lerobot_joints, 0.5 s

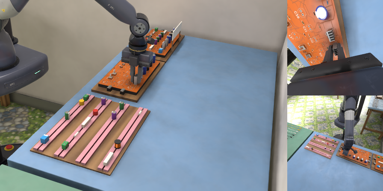R joints -34 55 74 0 51 112, 494 294 37, 0 0 -100, 98 21 0, 15. Torso joints 514. Base. Camera 1107 -740 696, -41 75 -52, 85 52 6
{"j1.pos": -34.2, "j2.pos": 55.0, "j3.pos": 74.0, "j4.pos": -0.2, "j5.pos": 51.0, "j6.pos": 112.3, "grip.pos": 14, "t1.pos": 514.0, "forward.pos": 0.0, "left.pos": 0.0, "turn_left.pos": 0.0}

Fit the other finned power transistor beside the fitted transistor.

{"j1.pos": -34.2, "j2.pos": 54.7, "j3.pos": 74.2, "j4.pos": -0.2, "j5.pos": 51.2, "j6.pos": 112.4, "grip.pos": 24, "t1.pos": 514.4, "forward.pos": 0.0, "left.pos": 0.0, "turn_left.pos": 0.0}
